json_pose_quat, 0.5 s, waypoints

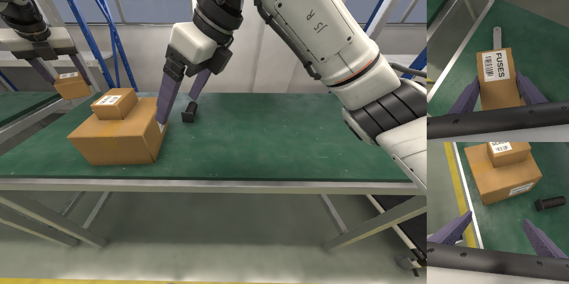R 466 86 199, 22 47 -86, 91 -42 0, 118. L 662 505 179, 37 28 -89, 61 -80 0, 75. Camera 154 1 359, 75 1 -67, 1 -100 0
{"right": {"position": [0.466, 0.086, 0.199], "rotation": [0.143, -0.812, -0.520, -0.225], "gripper": 0.118}, "left": {"position": [0.662, 0.505, 0.179], "rotation": [0.075, -0.921, -0.310, -0.224], "gripper": 0.075}}

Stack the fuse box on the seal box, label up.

{"right": {"position": [0.466, 0.085, 0.200]}, "left": {"position": [0.633, 0.433, 0.231], "rotation": [0.038, -0.963, -0.134, -0.233], "gripper": 0.065}}
